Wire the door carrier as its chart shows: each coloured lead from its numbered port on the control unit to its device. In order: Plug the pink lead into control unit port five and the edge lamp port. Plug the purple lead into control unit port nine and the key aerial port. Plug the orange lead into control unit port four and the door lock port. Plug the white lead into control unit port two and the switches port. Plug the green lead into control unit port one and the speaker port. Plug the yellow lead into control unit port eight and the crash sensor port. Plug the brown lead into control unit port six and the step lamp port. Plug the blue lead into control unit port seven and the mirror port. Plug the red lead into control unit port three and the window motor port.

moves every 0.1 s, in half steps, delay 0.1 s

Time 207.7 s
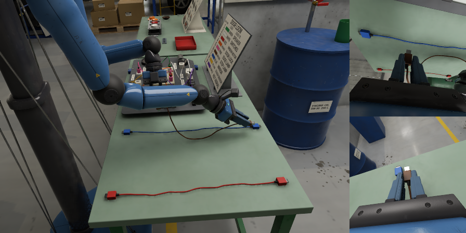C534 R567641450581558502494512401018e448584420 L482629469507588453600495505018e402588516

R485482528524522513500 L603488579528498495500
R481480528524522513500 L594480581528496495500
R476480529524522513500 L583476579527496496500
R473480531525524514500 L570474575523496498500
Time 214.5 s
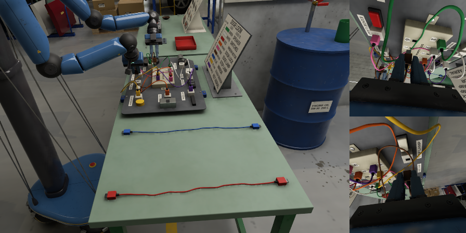C534 R449629547497582558400500496018e379586479 L469629586502580440600500504018e394571595

R501530509 L505530494
R495518506 L507518495
R485508510 L517508496
R479502515 L527502496
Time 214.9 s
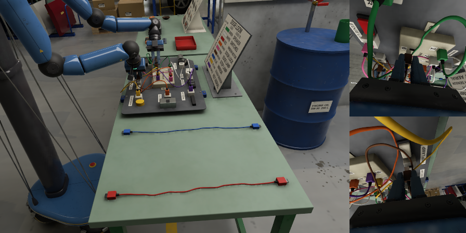C534 R449635549498582557400500496018e379586479 L471635585502580440600500504018e396570595

R479500515 L533498494
R480500514 L530498494
R493498505 L510498497
R505498497 L490498503
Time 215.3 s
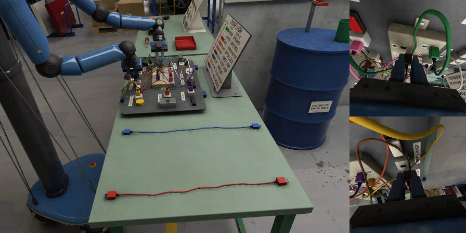C534 R445635552498582557400500496018e377587479 L477635583502580440600500504018e403563596

R511498492 L478500503
R515498490 L476500505
L485500503
R503500498 L494500502
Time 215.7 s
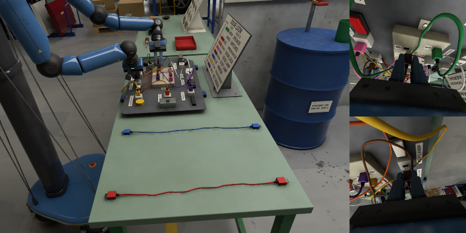C534 R447635551498582557400500496018e378586479 L474635584503580440600500504018e399567595

hold
hold
hold
hold
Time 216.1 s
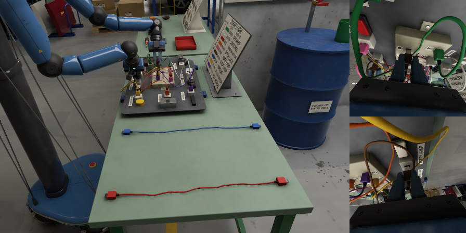C534 R448635550498582557400500496018e378586479 L473635584502580440600500504018e398568595

hold
hold
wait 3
L498498501
R497500500 L498498501498498501500
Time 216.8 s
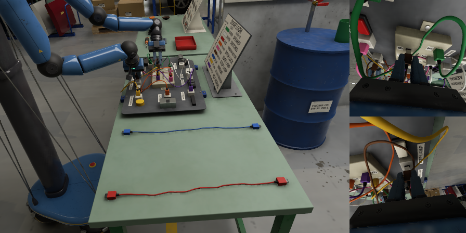C534 R448635550498582557400500496018e378586479 L473635584502580440600500504018e398568595

R497502500 L498502501
R498506501 L500506500500500500500
R500510500 L500510500
R500510500 L500510500
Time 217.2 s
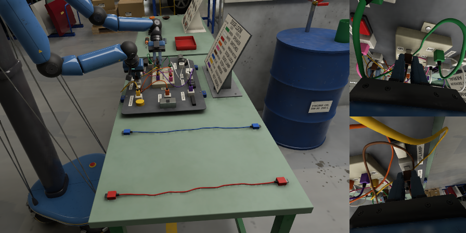C534 R447636550498582557400500496018e378586479 L473636585502580440600500504018e399567596

hold
hold
R500514500 L500512500
R500520500 L500520500
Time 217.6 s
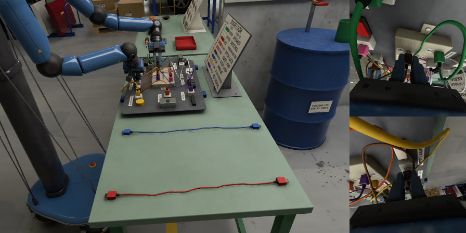C534 R447637550498582558400500496018e378586479 L473637585503580439600500504018e399567596

R500522500 L500524500
R500526500 L499526498
R500526500 L499526498
R500518500 L500518500
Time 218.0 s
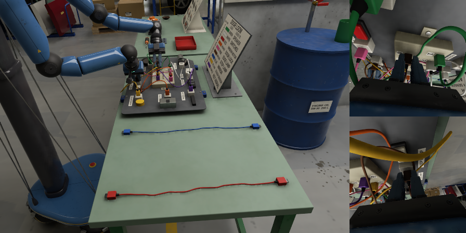C534 R447639550498581559400501496018e378586479 L473639585503579439600500505018e401565597

R500508500 L500508500
R500498500 L500498500
R500494500 L500494500
hold
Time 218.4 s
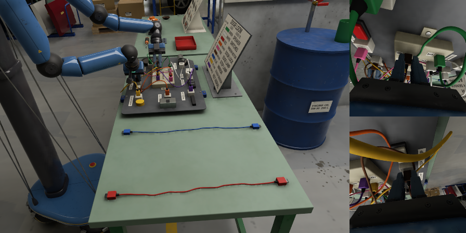C534 R447639550498581558400500496018e378587479 L473639585502579439600500504018e400567596

hold
R497498500500500500500 L497498500500500500500
hold
hold
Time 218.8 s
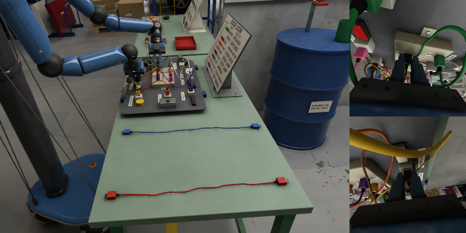C534 R447639551498582557400500496018e378586479 L473639584502580440600501505018e400567596

hold
R497498500500500500500 L497498500500500500500
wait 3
R497498500500500500514 L497498500500500500514
hold
hold
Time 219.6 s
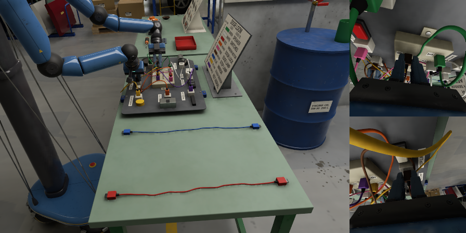C534 R447639551498582557400500496018e378586479 L473639584502580440600501505018e399567596

hold
hold
hold
hold
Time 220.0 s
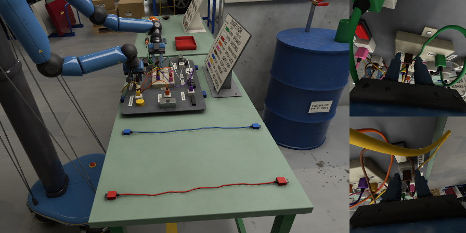C534 R447639551498582557400500496032e378586479 L472639584502580440600501505032e399567596

R503486493499498498500 L502486506502500499500
R502460482496498498500 L502462516504502499500
R499450478488496496500 L500450514513504501500
R498456484479496495500 L501454502523506501500
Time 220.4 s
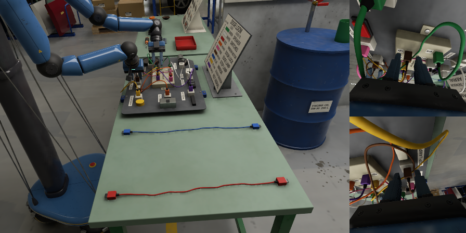C534 R447635549498583556400501495032e377587479 L473635586502581441600500504032e398568596

R501462492471496494500 L502464489533506501500
R505466497463496489500 L505466479540506501500
R507460500461500486500 L506462474543502499500
R506452501461504483500 L505454472545498495500
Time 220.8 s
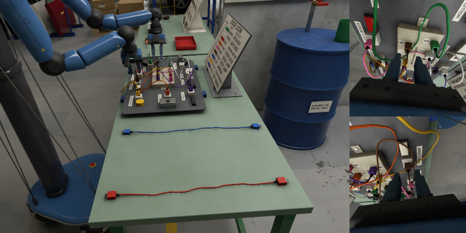C534 R448626546502593537401505491032e380586482 L473626585500593462600500500032e396571589

R503442500462510481500 L502442472545494490500
R501436502466514480500 L498434472543490484500
R500450503477510485500 L496448481530492486500
R498476501490504493500 L497478492512496496500
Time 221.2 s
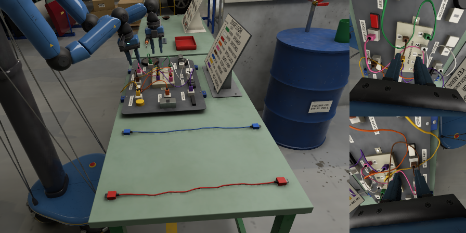C534 R449612547519598507402519496032e384583492 L474612578510600499599491504032e391575577

hold
R503502500 L503502500500500500500
hold
hold
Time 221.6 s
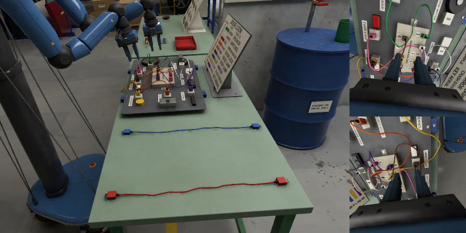C534 R449611546521598504402521496032e384583492 L474611578510599502599490505032e391575577

hold
hold
R499500498
hold
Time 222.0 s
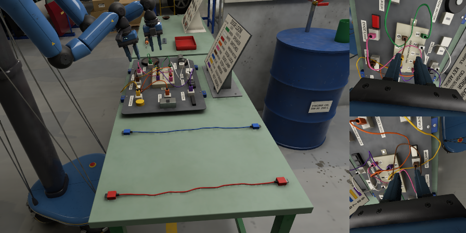C534 R449611546520598504402521496032e384583492 L474611578510599502599490505032e391575577

hold
hold
hold
hold
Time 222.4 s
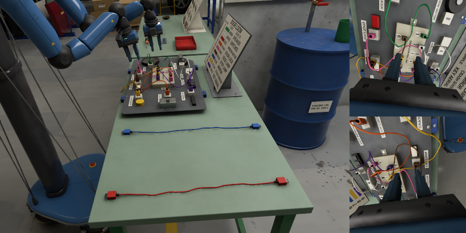C534 R449611546520598504402521496032e384583492 L474611578510599502599490505032e391575577

B503497500
B507493499
B512489498
B516485498
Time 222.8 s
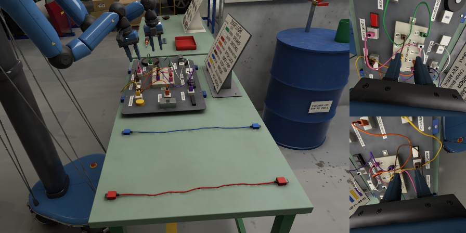C534 R450610545521598504402521496032e385583491 L476610576511599501599489505032e393575576

B521481498
B524478497
B527476496
B529473496
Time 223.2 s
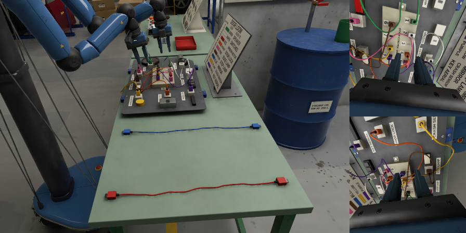C534 R462611536520598504402521497032e395583484 L488611568510599501599490504032e403575569

B532471496
B533470496
B533469496
B533469496
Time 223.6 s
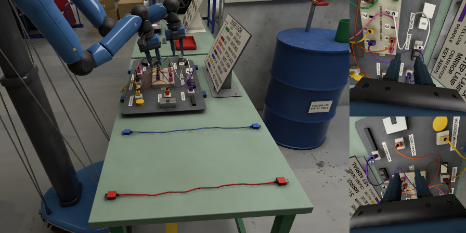C534 R481611523521598504402521498032e415583470 L507611554510599501599490502032e424575555

B533470496
B532471496
B529473496
B526476497
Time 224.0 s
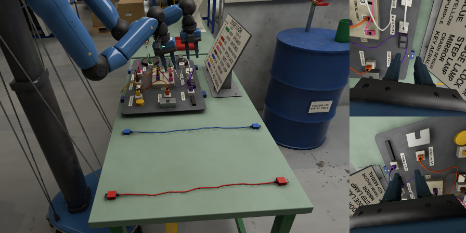C534 R496611512520598503402520500032e427583461 L522611542510599501599490501032e437575546

B523479497
B520482498
B516485498
B511490499
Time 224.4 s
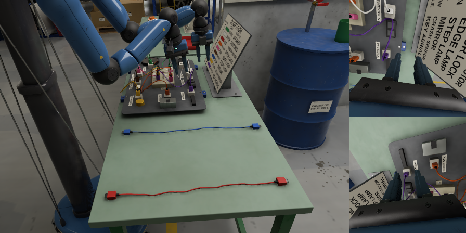C534 R507611503520598503402520500032e438583453 L533611534510599501599490501032e450575538

B506494499
hold
hold
hold
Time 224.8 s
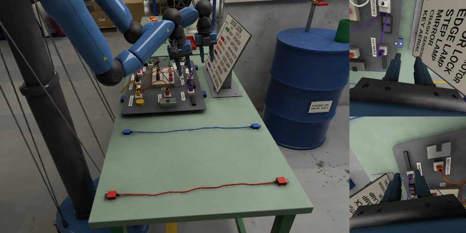C534 R509611501520598503402520501032e442583450 L536611531510599501599490500032e453575535

hold
hold
hold
hold
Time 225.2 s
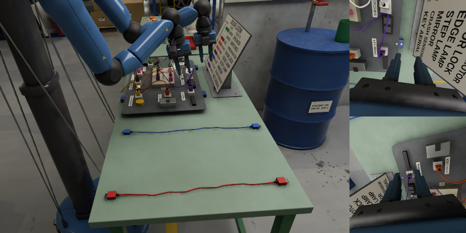C534 R509611501521598503402521501032e442583450 L536611532510599501599490500032e453575535

hold
hold
R542504470497496492505 L490500475496490501505
R587508436496492483500 L485504447494482502500
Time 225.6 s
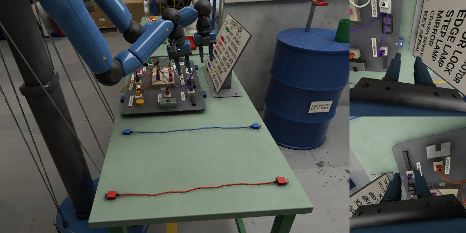C534 R510611501521598503402521500032e442583450 L536611531510599501599490502032e453575535

R600508417493492480500 L483506438495480503500
R597508409489490481500 L483506438493480505500
R589506405487490482500 L481504442492480503500
R583504402486492480500 L476504446492480503500
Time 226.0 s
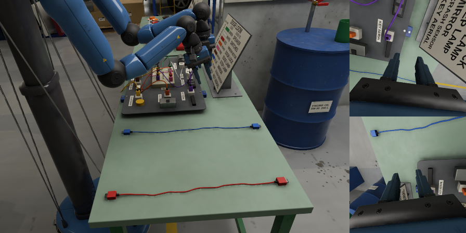C534 R532613482534594499406534491037e445583446 L532612518508600497598493517037e451576531

R575502398482492481500 L473504448493480505500
R568502395480490482500 L473504448493480505500
R561502396480490485500 L473510445493478507500
R552504397481492487500 L470516440494476512500
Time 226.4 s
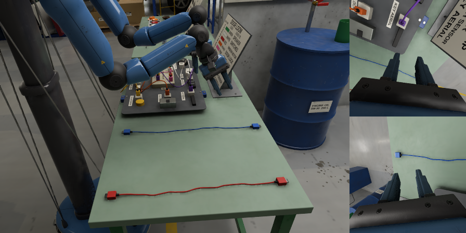C534 R548614460546588490412544480037e448583441 L526613506506600494594497533037e449577527

R542508411483494490500 L464526435496474518500
R531512426485496493500 L456536431495472523500
R521516443487496495500 L446544428496470530500
R515518455489496495500 L439548428500468534500
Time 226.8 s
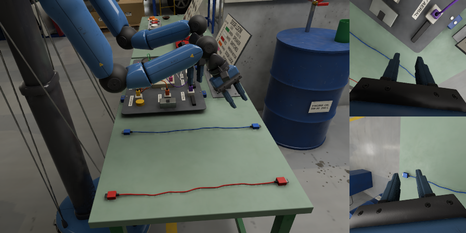C534 R557616442552583482416546471037e449583437 L517620491492599490584512552037e448577523

R511520460492498496500 L431548431503466535500
R509520461492498496500 L427546434507466534500
R508520463490498497500 L424542438511466536500
R508520463490496497500 L423536444514466537500
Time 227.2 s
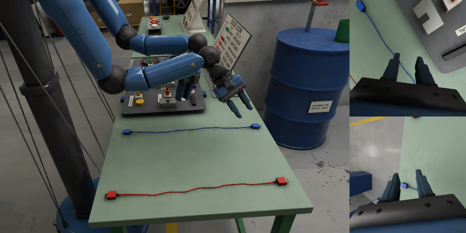C534 R559621433555581478418546466037e449583435 L502631476468594489562529573037e448575517

R506520464492496499500 L421532451517468534500
R506520467492498499500 L419528455522470534500
R506518467493498497500 L418526460525470531500
R503518466493496497500 L419522465526472530500
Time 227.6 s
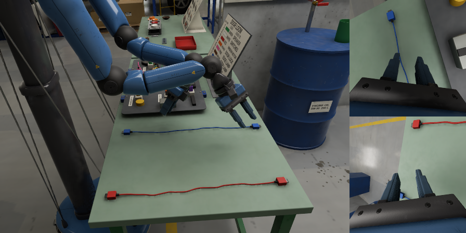C534 R561626424557578474420545460037e448584433 L482639464444583493531528591037e448573510

R501518467492496499500 L418518470529472531500
R502518469492498499500 L418514475531474530500
R502518469493498497500 L419512479534476527500
R499516471494496499500 L426508482533478526500
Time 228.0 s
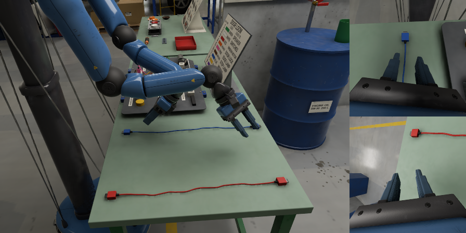C534 R562631417558576471422544456037e448584431 L463643458428569499507508599037e448571504

R498510484496498501500 L456504490520486515500
L486500498
hold
hold
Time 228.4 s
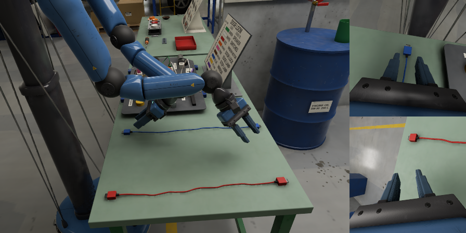C534 R562632414559575470422542454037e447584431 L457643456424564501500499600037e447570502

R500498500
hold
hold
R502498499
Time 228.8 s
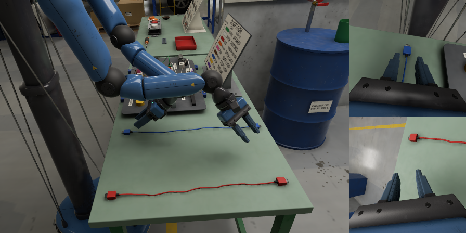C534 R562632414559575470422542454037e447584431 L457643456424564501500500600037e447570502

R502498499 L500500500
hold
L500500500
hold
L484508499
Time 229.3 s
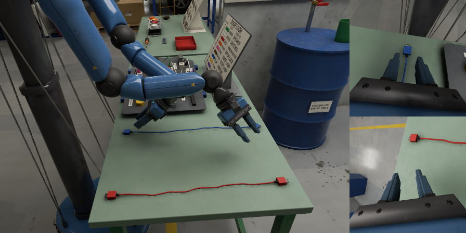C534 R562632414558575470422542454037e448584431 L457643456424564501500500600037e447570502

L458524500499498498500
L448534500500496500500
L458532500500498503500
L477526499499500506500
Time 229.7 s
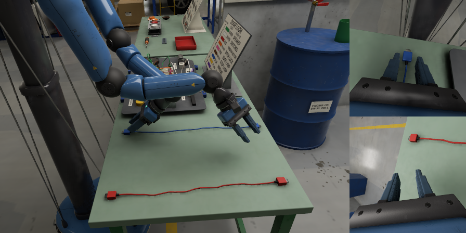C534 R562632414558575470422542454037e448584431 L449649456424564499499500600037e442574504

L490522500500500510500
L497514500
L500504500500500503500
hold
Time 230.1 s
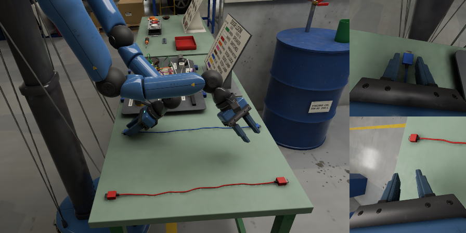C534 R562632414558575470422542454037e448584431 L447653456420560499499500600037e446570500

hold
L498500501500500500463
hold
hold
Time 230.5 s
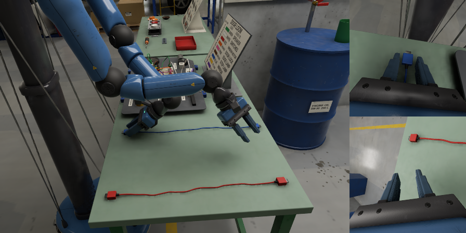C534 R562631414559575470422542454037e448584431 L447653456420560499499500600037e447569499

hold
hold
hold
hold
hold
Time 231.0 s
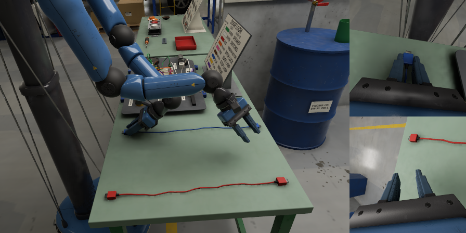C534 R562632414558575470422542454037e448584431 L447653456420560499499500600023e447569499

L505492497501500492500
L509484491500500483500
L504478495499500481500
R500498503499498498500 L501472502497502482500
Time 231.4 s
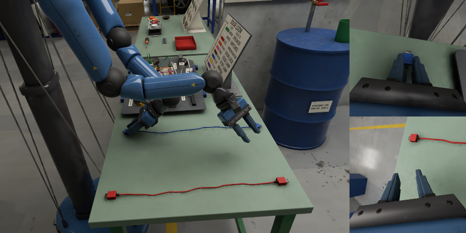C534 R562632414558575470422542454037e448584431 L448650455426567499499500600023e439576505

R501496509497494500500 L502470506490504483500
R505496514494490499500 L506470508483506483500
R508494519492486499500 L513472511476512483500
R509494526490482500500 L518476512468518483500
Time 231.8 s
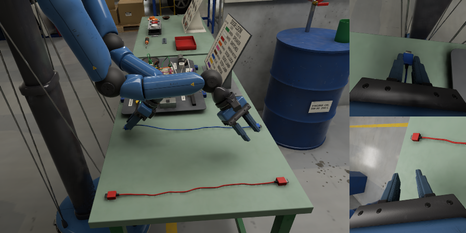C534 R563631416560574471424542450037e447584431 L449645456434575496502508600023e432581512

R510490532489478498500 L521480512463520482500
R512490534486476498500 L522482514460522482500
R510490535486476498500 L523484515461524479500
R510488535486476498500 L522484517463526475500
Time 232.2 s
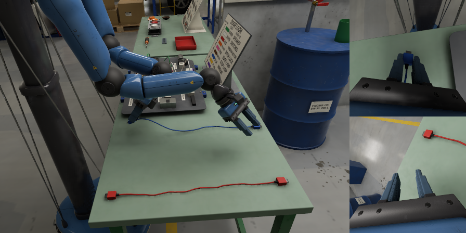C534 R565629422565571474434537435037e447584432 L454640459444581483520533592023e426584520

R509488533485478496500 L519480516464526474500
R507490534485478496500 L519478516467526474500
R508496536485476496500 L518478519469526473500
R510502535485476496500 L517482520469526470500
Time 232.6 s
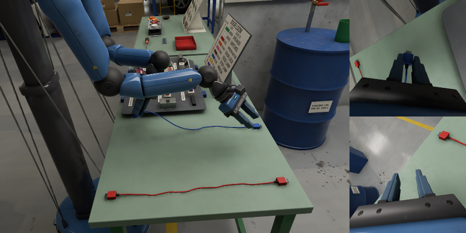C534 R567627430571567478447530420037e446584433 L458635462456585470545550574023e420586527

R508510536485478496500 L516488518472526468500
R507516537485478496500 L517492520474526467500
R504522537485478496500 L517494520475526464500
R502528538485478496500 L517494520476526463500
